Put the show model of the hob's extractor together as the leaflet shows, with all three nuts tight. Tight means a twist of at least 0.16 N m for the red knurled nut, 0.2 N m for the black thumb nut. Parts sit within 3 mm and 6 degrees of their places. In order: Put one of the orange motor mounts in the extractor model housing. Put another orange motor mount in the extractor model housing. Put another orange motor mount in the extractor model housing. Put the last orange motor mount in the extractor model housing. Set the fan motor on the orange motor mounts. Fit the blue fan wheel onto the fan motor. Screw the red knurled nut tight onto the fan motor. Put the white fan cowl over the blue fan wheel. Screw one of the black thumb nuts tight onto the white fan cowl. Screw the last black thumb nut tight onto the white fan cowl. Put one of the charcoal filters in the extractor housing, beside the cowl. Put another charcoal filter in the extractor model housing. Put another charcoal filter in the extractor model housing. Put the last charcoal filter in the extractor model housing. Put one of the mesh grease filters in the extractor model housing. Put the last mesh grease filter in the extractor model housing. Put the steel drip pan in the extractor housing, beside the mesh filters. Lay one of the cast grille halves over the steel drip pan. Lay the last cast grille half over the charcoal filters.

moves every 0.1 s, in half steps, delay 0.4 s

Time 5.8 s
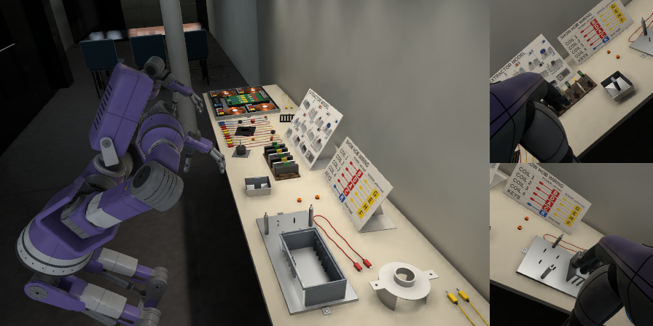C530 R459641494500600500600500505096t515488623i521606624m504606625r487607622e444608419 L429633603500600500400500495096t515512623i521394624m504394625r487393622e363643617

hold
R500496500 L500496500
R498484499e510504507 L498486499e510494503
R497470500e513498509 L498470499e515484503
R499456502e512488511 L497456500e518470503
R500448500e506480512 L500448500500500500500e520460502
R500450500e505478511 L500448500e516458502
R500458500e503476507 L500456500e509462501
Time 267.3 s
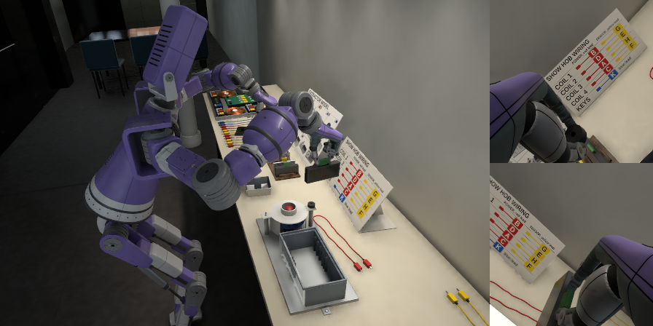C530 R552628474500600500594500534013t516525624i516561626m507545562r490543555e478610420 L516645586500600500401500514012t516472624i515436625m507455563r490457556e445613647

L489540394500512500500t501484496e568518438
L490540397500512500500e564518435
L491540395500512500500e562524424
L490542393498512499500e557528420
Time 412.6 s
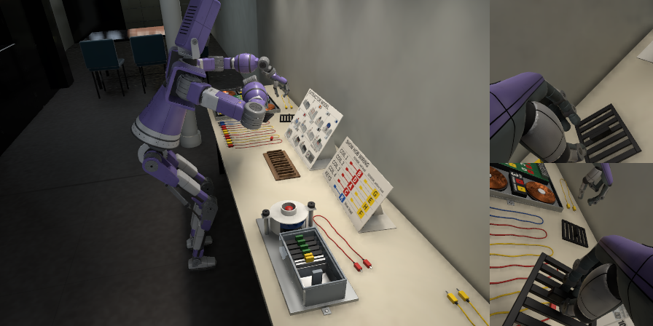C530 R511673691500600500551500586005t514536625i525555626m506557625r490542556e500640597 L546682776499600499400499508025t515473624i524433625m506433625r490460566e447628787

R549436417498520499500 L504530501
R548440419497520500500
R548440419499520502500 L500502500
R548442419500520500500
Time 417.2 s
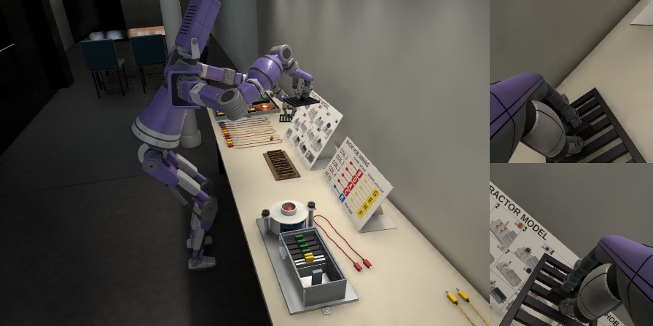C530 R554628617500600500594500535005t515536625i523555626m506556625r489543556e482614564 L557714774500600500401500512006t515464624i524443625m506443625r490460565e463644769

L473428500500496500500r500500497
L454412499500494500500e440452568
L446398501500492500500r500499497e433446567
L445394498497492500500e439448555
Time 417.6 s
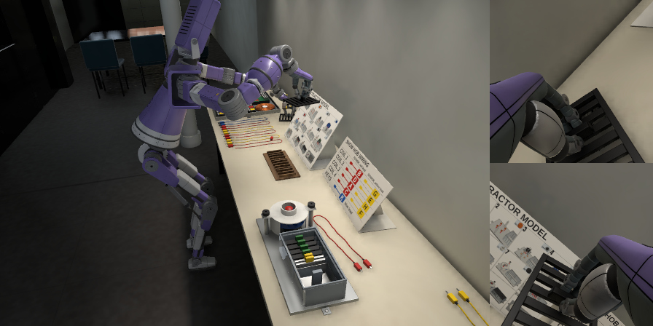C530 R554628617500600500594500535005t515536624i523555626m506557625r489543556e482614564 L556711774500600500401500512005t515463624i524443625m507443625r490460561e462643770

L447394499497492500500e443450545
Re500494500 L447392499499494502500t502485495r500499499
Rt504519493i498489496 L444392499499494502500
L442394498499492502500
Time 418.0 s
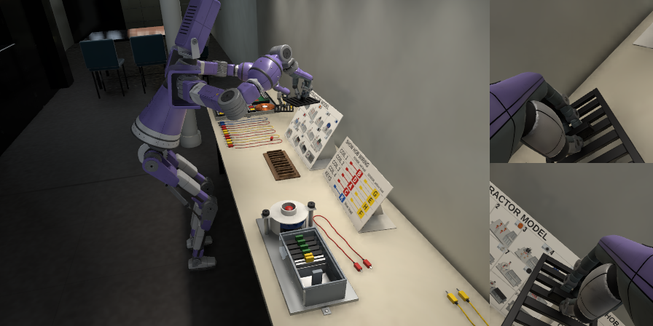C530 R554628618500600500594500535005t515536624i523555626m506557625r489543556e482614564 L547693774500600501400500508005t515463624i524443625m507443625r490459558e452635782

L440396499499492502500
L440400499500494500500
L441404500500494500500
L441414500499492502500
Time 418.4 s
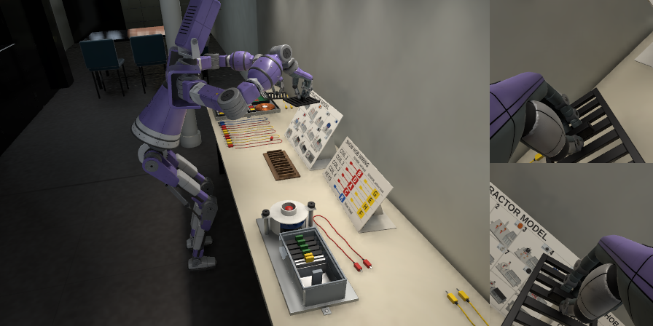C530 R554628617500600500594500535005t515536624i523555626m506557625r489543556e482613564 L536672774500600500400500502005t516463624i524443625m507443625r490458556e440625790

L458456500
L478502499499496502500
L493516500
hold
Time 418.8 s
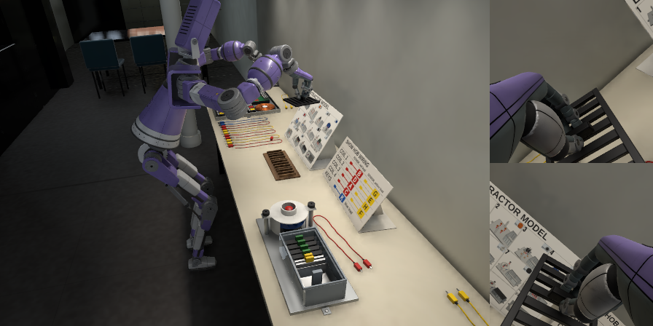C530 R554628617500600500594500535005t515536624i523555626m506557625r489543556e482613564 L524653774501600500400501497005t516463624i524443625m507443625r490458556e430618794

hold
hold
hold
B500498499
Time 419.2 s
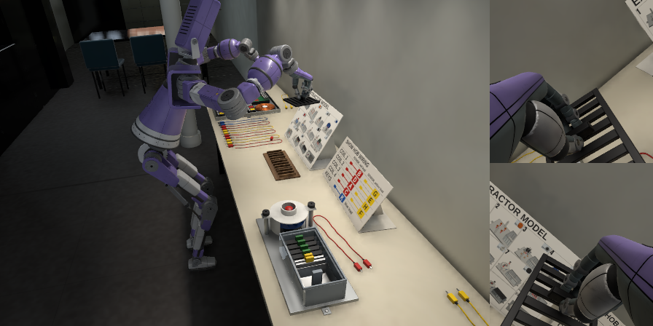C530 R554628618500600500594500535005t515536624i523555626m506557625r489543556e482613564 L520651774500600500400500494005t516463624i524443625m507443625r490458556e425616795

B500495498
B499493497
B499491496
B499489495
B499486494
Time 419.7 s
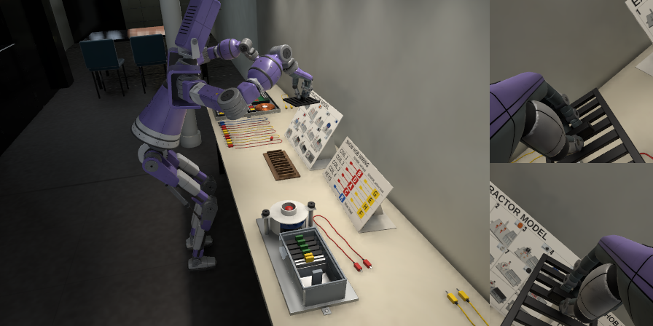C530 R554628617500600500594500535005t515536624i523555626m506557625r489543556e482613564 L520651773500600500400500495005t516463624i524443625m507443625r490458556e425616795

B499484494
Lt503484495m499508497r500499499 B499481493
B499479492
B498477490
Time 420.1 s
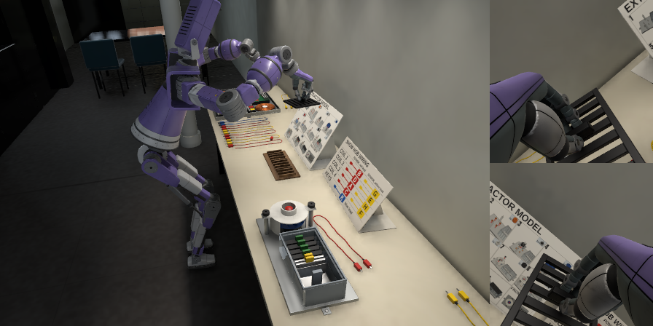C530 R554628611500600500594500534005t515536624i523555626m506557625r489543556e481613559 L522651768500600500400500496005t516463624i524443625m507443625r490458556e427616791

B498475489
B498474489
B498472488
L500500500 B498470487
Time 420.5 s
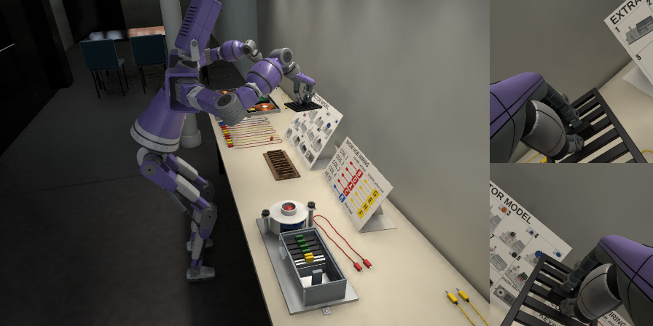C530 R554628600500600500595500532005t515536624i523555626m506557625r489543556e480613551 L525651758500600500400500498005t516463624i524443625m507443625r490457556e430616784

B498468486
B497467486
B497465486
B497463485
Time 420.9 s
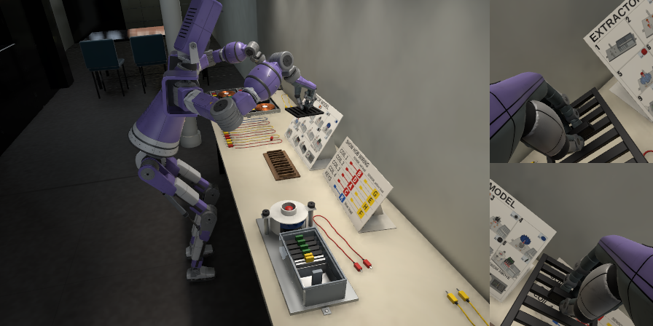C530 R553628585500600500596500529005t515536624i523555626m506557625r489543556e478613538 L529651743500600500400500501005t516463624i524443625m507443625r490457555e435616772

B497462484
B497461483
B497460483
B497459483
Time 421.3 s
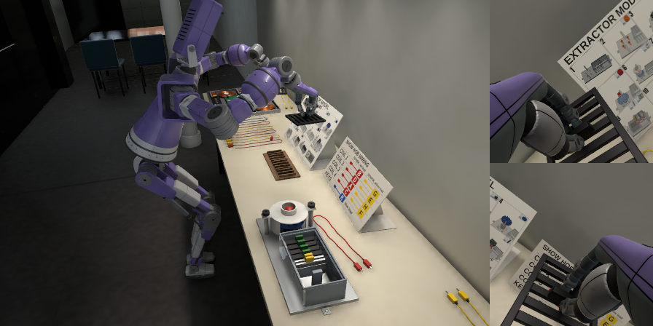C530 R551628565500600500597500525005t515536624i523555626m506557625r489543556e474613522 L534652724500600500400500505005t516463624i524443625m507443625r490457555e441617758

B496458483
B496458482
B497458482
B497458482
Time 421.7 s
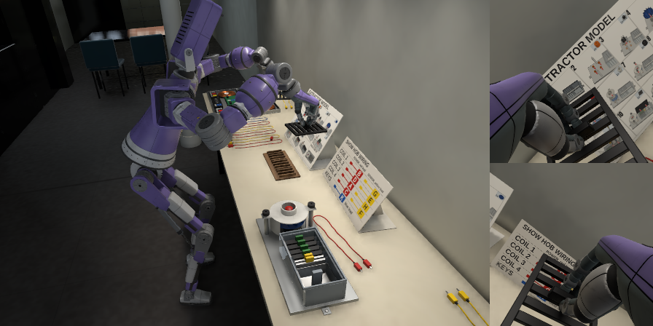C530 R548628542500600500598500521005t515536624i523555626m506557625r489543556e469613503 L538651702500600500400500510005t516463624i524443625m507443625r490457555e447617740

B497457483
B496457482
B496457482
B496457481
